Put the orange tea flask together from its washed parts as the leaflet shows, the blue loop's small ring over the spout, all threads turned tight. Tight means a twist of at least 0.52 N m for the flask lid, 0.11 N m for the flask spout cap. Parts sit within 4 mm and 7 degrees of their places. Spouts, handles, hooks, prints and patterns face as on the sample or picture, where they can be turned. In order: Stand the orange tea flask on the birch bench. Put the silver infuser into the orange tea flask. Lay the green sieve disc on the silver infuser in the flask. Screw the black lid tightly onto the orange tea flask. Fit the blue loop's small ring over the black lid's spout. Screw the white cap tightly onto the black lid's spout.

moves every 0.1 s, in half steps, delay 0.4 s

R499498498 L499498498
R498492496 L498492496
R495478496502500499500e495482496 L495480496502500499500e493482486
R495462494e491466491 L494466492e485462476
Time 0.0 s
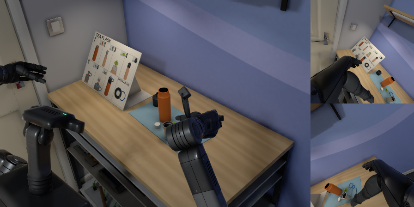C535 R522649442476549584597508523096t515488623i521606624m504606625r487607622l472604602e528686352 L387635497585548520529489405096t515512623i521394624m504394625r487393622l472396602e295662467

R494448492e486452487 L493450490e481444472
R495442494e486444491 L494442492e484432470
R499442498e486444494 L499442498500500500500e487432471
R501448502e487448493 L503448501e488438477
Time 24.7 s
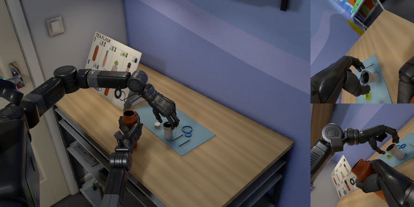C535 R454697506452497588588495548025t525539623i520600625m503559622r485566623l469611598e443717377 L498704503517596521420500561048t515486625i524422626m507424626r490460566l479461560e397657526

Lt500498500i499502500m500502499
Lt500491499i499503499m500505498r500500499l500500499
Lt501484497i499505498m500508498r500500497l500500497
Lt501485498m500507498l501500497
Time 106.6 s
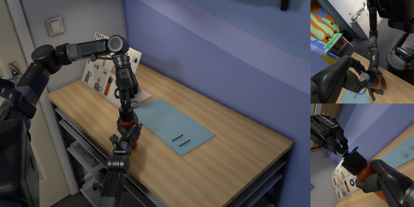C535 R452697505454498589588487545025t525539622i520600625m503559622r485565623l469611598e439719376 L458670497499600500475499597018t515471624i524438625m505438625r489457556l478458551e381634528

L499498498500446500500t500502500i500497500m500497500
L499498498500420500500t501507499i500493500m500492500r500500503l500501503e439510506
L498496497502400499500t501506499r500501504
L496494495502390499500t500503500i500495500m501495500r500502507l501502506
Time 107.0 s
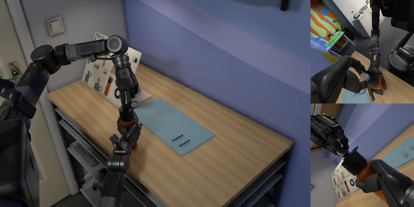C535 R452697505454498589588488546025t525539622i520600625m503559622r485565623l469611598e439719376 L458670497499600501466499594023t514474625i524436625m505436625r489457556l478458551e378635528

L499492496502392499500l501501503
L500496497500394500500t500499500r500499503l500500503
L500496497500394500500r500500502l500500502e495480496
L500498497502392499500r500500502
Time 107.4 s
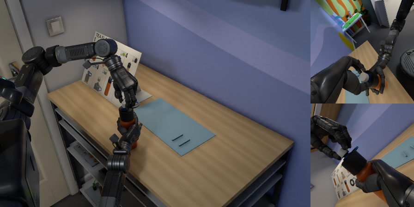C535 R452697505454498589588487546025t525539622i520600625m503559622r485565623l469611598e439719376 L458670497499600501420499561036t515480624i524429625m506428625r490458559l478459553e367637529

L500496497502390499500
L502498496502388499500r500500501l501500501e561436481
L502498499500386500500r500501501
L502498499501384502500e591424461
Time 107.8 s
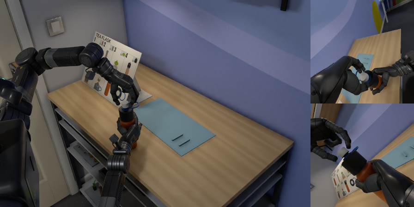C535 R452697505454498589588487546025t525539622i520600625m503559622r485565623l469611598e439719376 L458670497498600500400498492036t515479624i524428625m506428625r490459564l478460558e366634529

L500498497501382502500l500501501
L500498497501382502500e598444448
L500500497501382502500
L499502498501396502500e574466451
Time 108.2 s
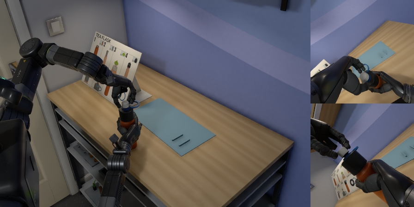C535 R452697505454498589588488546025t525539622i520600625m503559622r485565623l469611598e439719376 L458670497500600499434499425036t515479624i524428625m506428625r490460566l479460559e380621524

L498500497501422502500e547466456
L498498497501454502500
L498498497500480500500
hold
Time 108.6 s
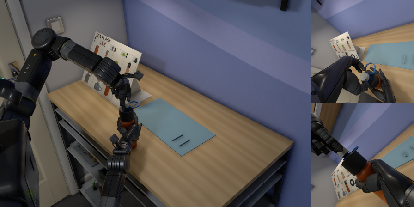C535 R452697505454497589588488546025t525539622i520600625m503559622r485565623l469611598e439719376 L458670497500600500507500400036t515479624i524428625m506428625r490460566l478461560e397612514

hold
hold
L499496496
hold
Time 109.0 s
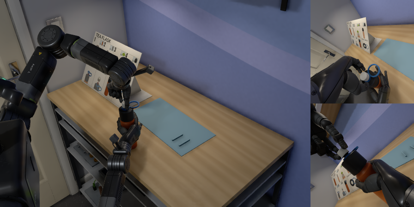C535 R452697505454498589588488546025t525539622i520600625m503559622r485565623l469611598e439719376 L458670497499600500535500406036t515479624i524428625m506428625r490460566l478461560e401609510

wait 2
L499496498t500495500i500504500m500505500
L500496500500502500500
L500496500500504500500i500504500m500505500
L499498498t500496500i500504500m500505500
L498498497500504500500i500504500m500505500
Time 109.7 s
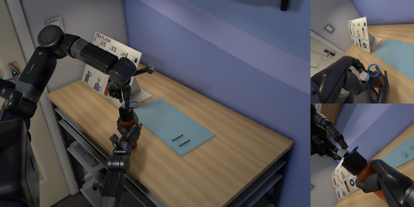C535 R452697505454498589588488546025t525539622i520600625m503559622r485565623l469611598e439719376 L458670497499600500535500406035t515478624i524429625m506429625r490460566l478461560e401609510

Lt500496500i500504500m500505500
L498496497500506500500t500501500i500505500m500501500
L498498497500510500500i500505500
L499498496500524500500t500495499i500501500m500504499
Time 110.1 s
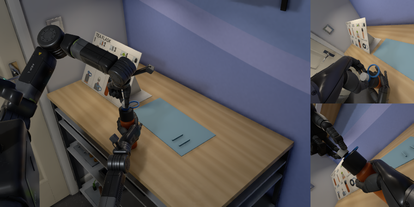C535 R452697505454498589588488546025t525539622i520600625m503559622r485565623l469611598e439719376 L458670497499600500533500406023t515473624i524434625m506435626r490460566l478461560e400609511

L499498496500538500500t501485496i499504498m500507497r500499498l501499498
L499498498500558500500t501481495i499506498m499509497r500500497e458508524
L499498498500574500500t501483495l501499497
L498496497499584498500i499507498r500500497
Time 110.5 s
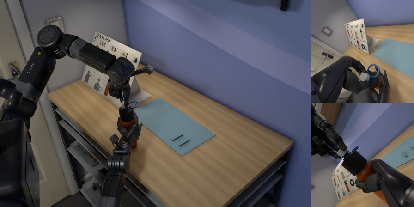C535 R452697505454498589588487545025t525539622i520600625m503559622r485565623l469611598e439719376 L458670497499600500525500403022t515474624i524437626m506437626r490460566l478461560e399609511

L498498497499584498500i498508497m500509496r500500497l501500498e429538542
L499498498499584498500t500484495r500500497l500500498
L499498498500584500500
L499496496500584500500i499508498r500499497l500500498e430554533
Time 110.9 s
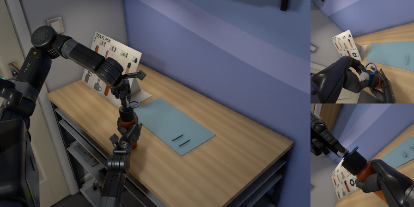C535 R452697505454498589588488546025t525539622i520600625m503559622r485565623l469611598e439719376 L458670497499600500479499402019t516471624i524436626m506437626r490460563l479460557e389613517

L499496496500584500500
L499496496499584498500r500499497l500499498
L499498498499584498500t500481494i499509497m500510496l500499498
L499498498500584500500t500479494i499510497m500511496r500499498
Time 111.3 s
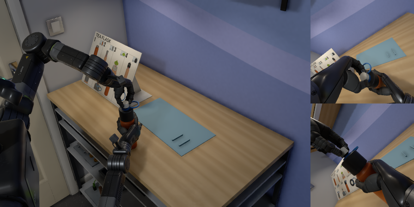C535 R452697505454498589588488546025t525539622i520600625m503559622r485565623l469611598e439719376 L458670497498600500429499430019t516471624i523437625m506438625r490460560l479460554e376622525

L499498498500584500500t500479493m500511495l500499499
L499496498500586500500r500499499l500499499e481526505
L499498498499586498500t500478493i498510497m499512495r500498499
L500498497500584500500
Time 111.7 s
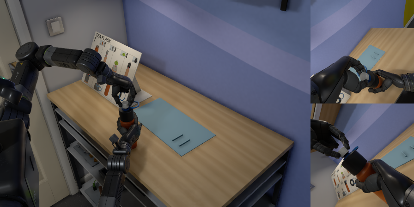C535 R452697505454498589588487545025t525539622i520600625m503559622r485565623l469611598e439719376 L458670497499600500402499480019t516471624i524437625m506438625r490459557l478459552e366633528

L500498497500586500500
L500498497500586500500e534490499
L498498497499586498500
L498498497500584500500
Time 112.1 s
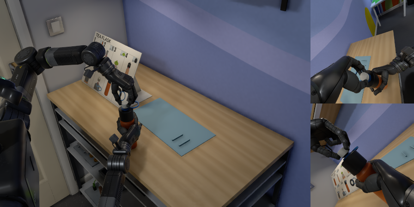C535 R452697505454498589588487545025t525539622i520600625m503559622r485565623l469611598e439719376 L458670497499600500407499537019t515471624i524437625m506437626r490457556l478458551e365637529

L498498497500582500500
L500496497500566500500e554486492
L500496497500548500500
L498496497500524500500
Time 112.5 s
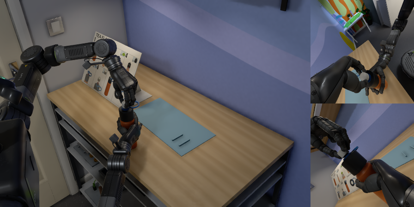C535 R452697505454498589588487546025t525539622i520600625m503559622r485565623l469611598e439719376 L458670497499600500442499582019t515471624i524437625m506437626r490457556l478458551e373635529

hold
hold
L498496497500500500500
hold
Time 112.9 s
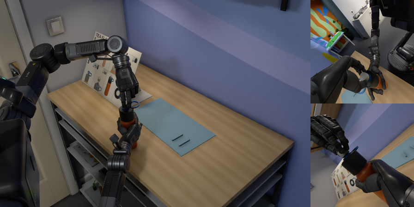C535 R452697505454498589588488545025t525539622i520600625m503559622r485565623l469611598e439719376 L458670497499600500474500597019t515471624i524437625m506437626r490457556l478458551e381633527

L500498497t500489497i499505498m500506497
L500498497500498500500t499500500i500501500m500501500
L499496498500492500500t500501500i500499500m500499500
L498496497502486499500t500501500i500498500m500498500
L498498497502472499500t500501500i500498500m500498500
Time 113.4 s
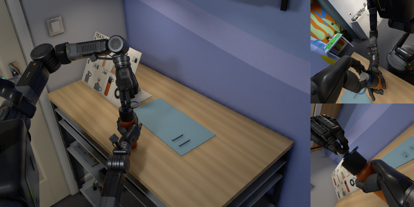C535 R452697505454498589588487545025t525539622i520600625m503559622r485565623l469611598e439719376 L458671497499600499475500597019t515471624i524437625m506437626r490457556l478458551e381633527

L498498497500456500500t500502500i500497500m500497500
L499498498501434502500t500507500i500493500m500492500r500502504l500501503e445510507
L499496498503410500500
L498494497503394500500t501503500m500496499r500502507l501502506
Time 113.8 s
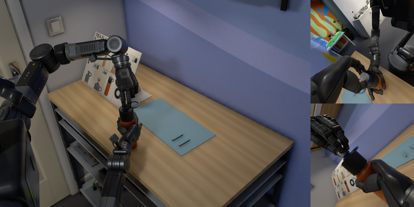C535 R452697505454498589588488546025t525539622i520600625m503559622r485565623l469611598e439719376 L458670497499600500465500594024t514473624i524435625m506435626r490457556l478458551e379634528

L496494495502392499500r500500504l501501503e446510501
L499494496500396500500r500500504l500500503
L502496496500398500500l500500502
L502498496500398500500r500500502
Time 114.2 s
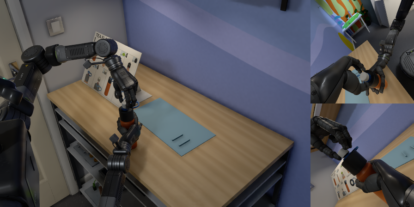C535 R452697505454498589588487546025t525539622i520600625m503559622r485565623l469611598e439719376 L458670498498600501421498561037t515479624i524428625m506428626r490459560l478460554e368636529

L500498497502396499500
L500496497502392499500r500501501l500500501
L502496499503386500500r500501501
L502498499501384502500
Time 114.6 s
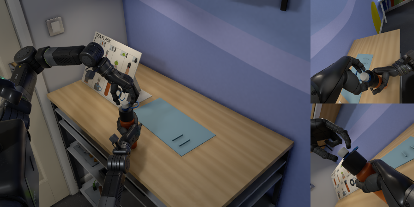C535 R452697505454498589588487546025t525539622i520600625m503559622r485565623l469611598e439719376 L458670497498600500400498495036t515479624i524428625m506428625r490459564l478460558e365634529

L500498497501384502500l501501501e591426458
L500498497501382502500e593424447
L500498497503382500500
L499500498501382502500e589458445
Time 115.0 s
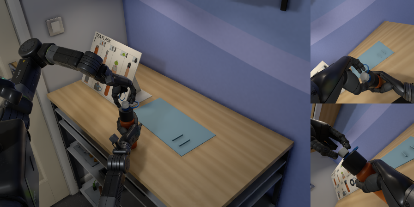C535 R452697505454498589588488546025t525539622i520600625m503559622r485565623l469611598e439719376 L458670497499600500431499428036t515479624i524428625m506428625r490460565l478460559e377623525

L498502497501404502500
L499500498501432502500
L498500497501464502500
hold
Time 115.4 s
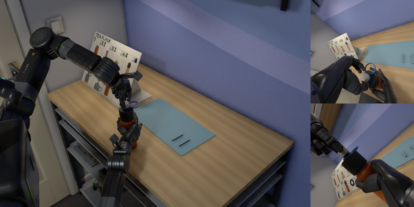C535 R452697505454497589588488546025t525539622i520600625m503559622r485565623l469611598e439719376 L458670497499600499504500400036t515479624i524428625m506428625r490460566l479461560e395611514

L498498497500498500500
hold
hold
Lt500495500i500505500m500504500
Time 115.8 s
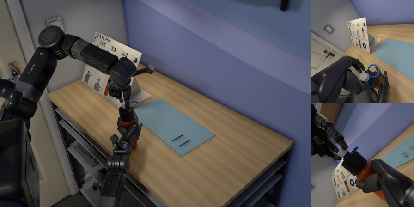C535 R452697505454498589588488546025t525539622i520600625m503559622r485565623l469611598e439719376 L458670497499600500535500406036t515479624i524428625m506428625r490460566l479461560e401610511

L500498497500502500500
L499498498500504500500t500495500i500505500m500504500
L498498497500504500500t500495500i500505500m500504500
L498496497500506500500t500496500i500505500m500504500
L498496497500510500500t499501500i500505500m500504500
L498498497500524500500i500501500m500504501
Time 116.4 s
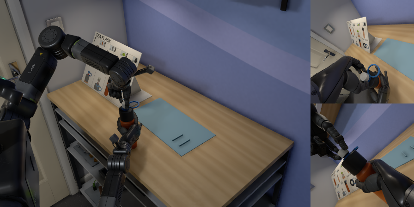C535 R452697505454498589588488546025t525539622i520600625m503559622r485565623l469611598e439719376 L458671497499600500534500406028t515475624i524432625m506431625r490460566l479461560e401610511

L498498497499540498500m500504500
L499498498499560498500m500505500e457506523
L500496497499574498500t500494499i499504499m500502499
L499496496500582500500t501486497i499507498m500504498r500500498l500499498
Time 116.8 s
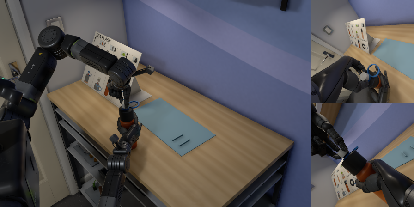C535 R452697505454498589588487546025t525539622i520600625m503559622r485565623l469611598e439719376 L458670497498600500529500404023t515474625i524436626m506436625r490460566l479461560e399610512

L499498496500584500500t501484496i499508498m500504498r500500497l501500497
L499498498499584498500t501484495i499509497m500506497l501500497e426544539
L499496498499584498500t502484495i499510497r500500497l501500497
L498496497499584498500r500500497
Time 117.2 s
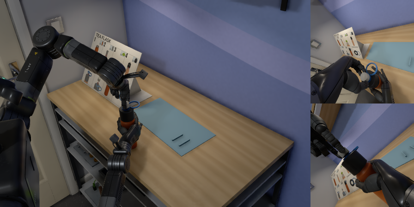C535 R452697505454497589588488546025t525539622i520600625m503559622r485565623l469611598e439719376 L458671497499600499487499401021t515474625i524436626m506439625r490460566l479461560e390613517

L499496496500586500500i498510497l500500498
L499498496500586500500t502485496r500500497l500500498
L500498497500584500500e445550517
L499496498499584498500r499499497l500499498
